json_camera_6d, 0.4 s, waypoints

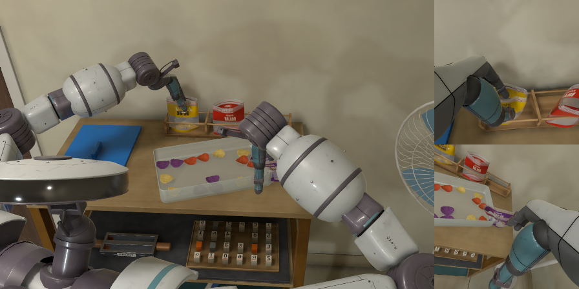R 134 72 1204, 4 82 58, 38 -55 75, 119, tips 21 -14 152, 30 130 154, 6 130 155. L -124 -150 1634, 47 73 50, 10 52 -85, 11, tips 21 -36 153, 23 -81 155, 9 -54 91. Camera 947, -4 -82 -58
{"right": {"position": [0.134, 0.072, 1.204], "rotation": [-0.925, -0.188, 0.329, 0.377, -0.547, 0.747], "gripper": 0.119, "thumb": [0.021, -0.014, 0.152], "index": [0.030, 0.130, 0.154], "middle": [0.006, 0.130, 0.155]}, "left": {"position": [-0.124, -0.150, 1.634], "rotation": [0.875, -0.452, -0.171, 0.101, 0.517, -0.850], "gripper": 0.011, "thumb": [0.021, -0.036, 0.153], "index": [0.023, -0.081, 0.155], "middle": [0.009, -0.054, 0.091]}}

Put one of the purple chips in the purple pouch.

{"right": {"position": [0.134, 0.072, 1.204], "rotation": [-0.925, -0.188, 0.329, 0.377, -0.548, 0.747], "gripper": 0.119, "thumb": [0.021, -0.014, 0.152], "index": [0.030, 0.130, 0.154], "middle": [0.006, 0.130, 0.155]}, "left": {"position": [-0.131, -0.183, 1.587], "rotation": [0.979, -0.078, -0.189, -0.105, 0.603, -0.791], "gripper": 0.013, "thumb": [0.021, -0.034, 0.153], "index": [0.022, -0.082, 0.155], "middle": [0.009, -0.054, 0.092]}}
